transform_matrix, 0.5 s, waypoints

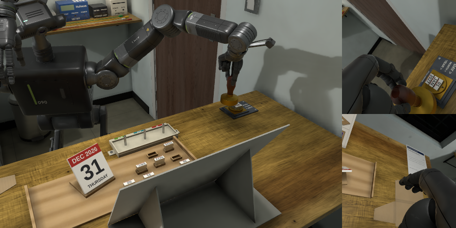R 436 20 1144, 0 0 -100, 100 0 0, 96, tips 15 -12 123, 21 106 124, 4 106 125, -13 107 122, -28 104 102. L 243 700 988, 0 -1 -100, 100 -5 0, 25, tips 14 -26 124, 24 -66 126, 5 -66 125, -10 -43 56, -22 -42 51. Base. Camera 1247 350 1475, -85 10 -52, 12 99 0
right matrix: 0.000 1.000 -0.002 0.436 1.000 0.000 -0.001 0.020 -0.001 -0.002 -1.000 1.144; gripper: 0.096; thumb: 0.015 -0.012 0.123; index: 0.021 0.106 0.124; middle: 0.004 0.106 0.125; ring: -0.013 0.107 0.122; little: -0.028 0.104 0.102
left matrix: 0.051 0.999 0.002 0.243 0.999 -0.051 -0.010 0.700 -0.010 0.002 -1.000 0.988; gripper: 0.025; thumb: 0.014 -0.026 0.124; index: 0.024 -0.066 0.126; middle: 0.005 -0.066 0.125; ring: -0.010 -0.043 0.056; little: -0.022 -0.042 0.051
base: 0.000 0.000 0.000

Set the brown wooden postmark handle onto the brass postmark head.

right matrix: 0.000 1.000 -0.003 0.436 1.000 0.000 -0.002 0.020 -0.002 -0.003 -1.000 1.143
left matrix: -0.152 0.988 -0.002 0.201 0.988 0.152 0.003 0.746 0.003 -0.002 -1.000 0.956; gripper: 0.010; thumb: 0.017 -0.059 0.111; index: 0.021 -0.047 0.119; middle: 0.005 -0.049 0.118; ring: -0.011 -0.043 0.056; little: -0.022 -0.041 0.051
